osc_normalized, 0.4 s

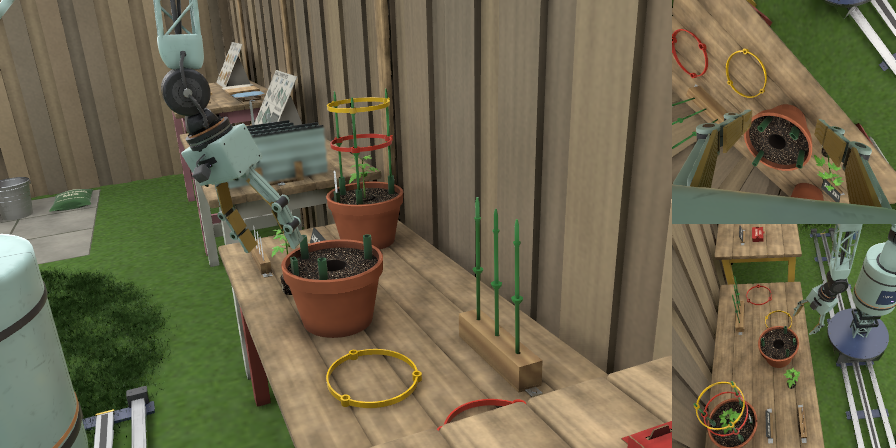R 285 -523 255, -4 -35 -94, 79 56 -24, 123. Base. Camera -845 -318 699, 90 -28 -35, -32 -94 -8

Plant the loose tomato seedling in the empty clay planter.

[0.402, 0.185, -0.199, -0.243, -0.021, -0.163, -0.28, 0.000, 0.000, 0.000]
